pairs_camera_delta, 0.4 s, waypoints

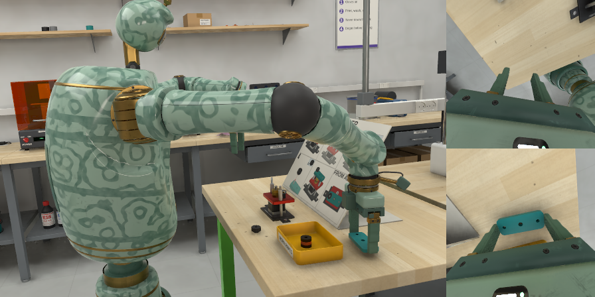R 326 209 873, 6 98 19, 6 19 -98, 91. L 53 1 1338, 6 98 19, -46 20 -87, 46. Base. Camera 1262, -6 -98 -19

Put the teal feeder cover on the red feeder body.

R: position x=-11 y=-83 z=-7 rotation rx=-0.1 ry=-1.7 rz=-0.1 grip=-10 | L: position x=+0 y=+0 z=+0
